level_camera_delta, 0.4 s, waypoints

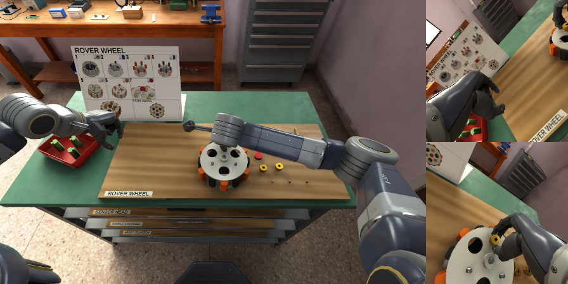R 38 543 409, -1 100 0, 20 0 98, 16, tips 8 31 123, 24 62 125, 7 63 125, -10 41 57, -22 41 52. L -295 463 366, 0 100 0, -26 0 -96, 17, tips 15 -25 124, 15 -69 126, 6 -43 74, -10 -40 66, -21 -39 59. Base. Head 0 52. Camera 637, 0 79 61, 100 0 0

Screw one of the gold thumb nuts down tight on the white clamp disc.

R501500500500487499488t499499500i500500500r500500500l500500500 L500500500500501500501t500499500i500500500m500500500r500501500l500500501 B500500500 E505498
